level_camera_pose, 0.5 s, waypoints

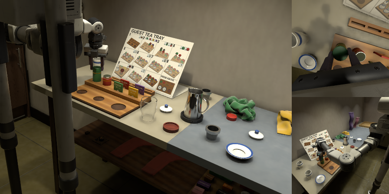R -216 505 1415, 2 99 16, 99 0 -10, 44. Base. Camera 611, 3 42 91, 100 -7 0
R446626604502599516599500490044 B500500500

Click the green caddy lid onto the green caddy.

R446630604502599516599500490035
